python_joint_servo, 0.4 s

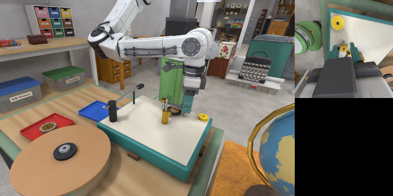R joints -13 57 -84 96 -122 99 166, 514 415 918, 0 0 -100, 88 48 0, 40. Torso joints 508. Base. Camera 981 618 1208, -67 -57 -47, -66 75 4
arm.servo_j([-0.221, 1.002, -1.460, 1.682, -2.127, 1.721, 2.892])
arm.gripper.move(0.040)
torso.move(0.508)
base.move(0.000, 0.000, 0.000)

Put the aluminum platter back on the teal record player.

arm.servo_j([-0.222, 1.020, -1.442, 1.700, -2.106, 1.746, 2.903])
